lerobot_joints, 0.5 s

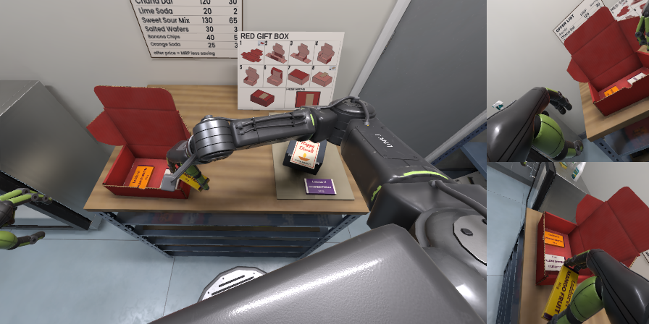R joints 71 27 -82 120 44 -76 56, 409 22 980, 2 1 -100, 80 59 2, 96, tips 17 -15 122, 28 97 127, 1 96 124, -13 112 119, -28 109 99. L joints -51 61 43 136 55 -34 16, 382 346 1016, 41 -10 -91, -88 23 -42, 57, tips 15 -11 125, 23 -83 126, 6 -83 125, -10 -40 66, -21 -39 59. Torso joints 474. Base. Head -20 54. Camera 91 -23 1433, 55 -20 -81, -34 -94 0
{"right_j1.pos": 70.8, "right_j2.pos": 27.0, "right_j3.pos": -81.7, "right_j4.pos": 120.5, "right_j5.pos": 43.5, "right_j6.pos": -76.1, "right_j7.pos": 56.3, "right_grip.pos": 100, "right_thumb_x.pos": 16.7, "right_thumb_y.pos": -15.2, "right_thumb_z.pos": 121.9, "right_index_x.pos": 27.9, "right_index_y.pos": 97.0, "right_index_z.pos": 126.9, "right_middle_x.pos": 1.2, "right_middle_y.pos": 96.1, "right_middle_z.pos": 124.4, "right_ring_x.pos": -12.6, "right_ring_y.pos": 111.9, "right_ring_z.pos": 119.0, "right_little_x.pos": -28.2, "right_little_y.pos": 109.4, "right_little_z.pos": 98.9, "left_j1.pos": -51.1, "left_j2.pos": 60.8, "left_j3.pos": 43.2, "left_j4.pos": 136.2, "left_j5.pos": 54.8, "left_j6.pos": -34.2, "left_j7.pos": 16.3, "left_grip.pos": 59, "left_thumb_x.pos": 15.2, "left_thumb_y.pos": -10.9, "left_thumb_z.pos": 124.6, "left_index_x.pos": 23.4, "left_index_y.pos": -82.6, "left_index_z.pos": 125.6, "left_middle_x.pos": 6.3, "left_middle_y.pos": -82.8, "left_middle_z.pos": 125.5, "left_ring_x.pos": -10.0, "left_ring_y.pos": -40.2, "left_ring_z.pos": 65.9, "left_little_x.pos": -21.1, "left_little_y.pos": -39.4, "left_little_z.pos": 59.2, "t1.pos": 474.5, "forward.pos": 0.0, "left.pos": 0.0, "turn_left.pos": 0.0, "pan.pos": -19.6, "tilt.pos": 54.0}

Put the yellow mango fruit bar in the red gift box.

{"right_j1.pos": 73.8, "right_j2.pos": 10.9, "right_j3.pos": -80.8, "right_j4.pos": 90.8, "right_j5.pos": 54.2, "right_j6.pos": -62.9, "right_j7.pos": 33.3, "right_grip.pos": 85, "right_thumb_x.pos": 16.2, "right_thumb_y.pos": -3.3, "right_thumb_z.pos": 124.8, "right_index_x.pos": 27.8, "right_index_y.pos": 90.5, "right_index_z.pos": 128.7, "right_middle_x.pos": 0.9, "right_middle_y.pos": 90.0, "right_middle_z.pos": 124.3, "right_ring_x.pos": -12.3, "right_ring_y.pos": 111.9, "right_ring_z.pos": 119.4, "right_little_x.pos": -28.3, "right_little_y.pos": 109.6, "right_little_z.pos": 98.7, "left_j1.pos": -51.1, "left_j2.pos": 60.8, "left_j3.pos": 43.2, "left_j4.pos": 136.4, "left_j5.pos": 54.7, "left_j6.pos": -34.3, "left_j7.pos": 16.3, "left_grip.pos": 59, "left_thumb_x.pos": 14.8, "left_thumb_y.pos": -11.7, "left_thumb_z.pos": 124.5, "left_index_x.pos": 23.4, "left_index_y.pos": -82.8, "left_index_z.pos": 125.7, "left_middle_x.pos": 5.9, "left_middle_y.pos": -83.0, "left_middle_z.pos": 125.4, "left_ring_x.pos": -10.0, "left_ring_y.pos": -40.1, "left_ring_z.pos": 65.8, "left_little_x.pos": -21.5, "left_little_y.pos": -39.5, "left_little_z.pos": 58.5, "t1.pos": 474.5, "forward.pos": -0.1, "left.pos": 0.3, "turn_left.pos": 0.0, "pan.pos": -19.6, "tilt.pos": 54.0}
